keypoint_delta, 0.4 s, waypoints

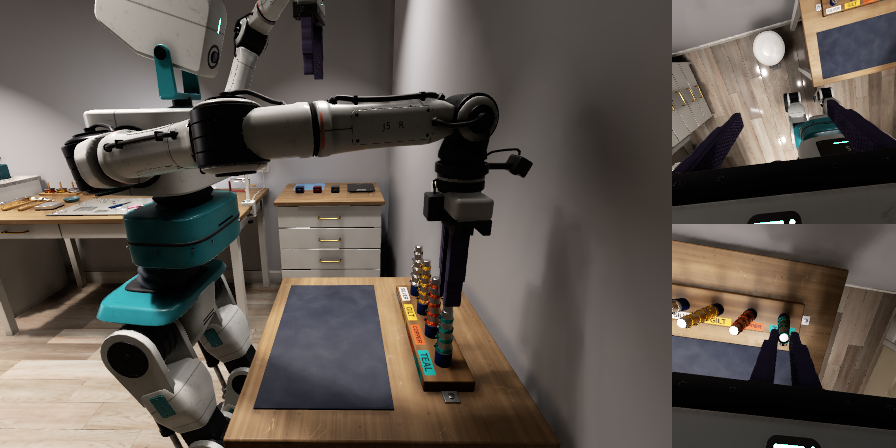R 170 272 470, 0 100 0, -2 0 -100, 17. L -55 -94 963, 0 100 0, -12 0 -99, 128. Base. Camera 420, -1 31 95, 100 2 0

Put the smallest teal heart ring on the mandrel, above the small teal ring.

R500517500500499512500499490 L500500500 B500500500
